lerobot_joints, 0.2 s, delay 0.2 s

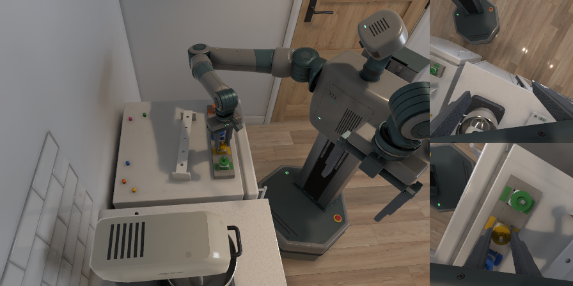R joints 75 57 -70 132 -91 101 -2, 453 -275 927, 0 0 -100, 97 -25 0, 37. L joints 146 32 -114 79 -46 108 -135, 538 235 1351, 0 0 -100, 0 100 0, 128. Torso joints 664. Base. Camera 993 278 1940, -41 -45 -79, -77 64 3
{"right_j1.pos": 75.0, "right_j2.pos": 57.0, "right_j3.pos": -69.6, "right_j4.pos": 131.9, "right_j5.pos": -91.1, "right_j6.pos": 101.1, "right_j7.pos": -2.2, "right_grip.pos": 29, "left_j1.pos": 146.2, "left_j2.pos": 31.6, "left_j3.pos": -113.8, "left_j4.pos": 79.3, "left_j5.pos": -46.0, "left_j6.pos": 107.6, "left_j7.pos": -135.5, "left_grip.pos": 100, "t1.pos": 663.9, "forward.pos": 0.0, "left.pos": 0.0, "turn_left.pos": 0.0}

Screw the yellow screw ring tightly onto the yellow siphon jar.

{"right_j1.pos": 74.4, "right_j2.pos": 57.0, "right_j3.pos": -69.4, "right_j4.pos": 131.9, "right_j5.pos": -91.6, "right_j6.pos": 101.2, "right_j7.pos": 56.2, "right_grip.pos": 24, "left_j1.pos": 146.2, "left_j2.pos": 31.6, "left_j3.pos": -113.8, "left_j4.pos": 79.4, "left_j5.pos": -46.0, "left_j6.pos": 107.4, "left_j7.pos": -135.4, "left_grip.pos": 100, "t1.pos": 664.8, "forward.pos": -0.1, "left.pos": 0.1, "turn_left.pos": 0.0}
